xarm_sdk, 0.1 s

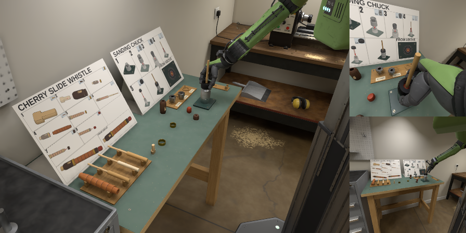R 278 -494 104, 33 16 -93, 22 -97 -9, 53, tips 15 14 124, 24 82 126, 6 81 126, -10 40 66. Base. Camera 687 692 741, -18 -82 -55, -98 20 2
arm.set_servo_cartesian([277.7, -494.2, 104.2, -174.3, -20.8, 10.8])
arm.set_gripper_position(466)
arm.move_thumb(15.1, 13.9, 124.2)
arm.move_index(23.6, 81.7, 125.7)
arm.move_middle(6.4, 81.2, 125.6)
arm.move_ring(-10.2, 40.5, 65.7)
base.move(0.0, 0.0, 0.0)

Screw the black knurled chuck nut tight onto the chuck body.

arm.set_servo_cartesian([279.2, -495.9, 103.0, -173.2, -21.0, 35.4])
arm.set_gripper_position(401)
arm.move_thumb(15.1, 17.9, 124.2)
arm.move_index(23.6, 76.7, 125.7)
arm.move_middle(6.3, 76.2, 125.6)
arm.move_ring(-10.2, 40.6, 66.2)
base.move(0.0, -0.1, 0.0)
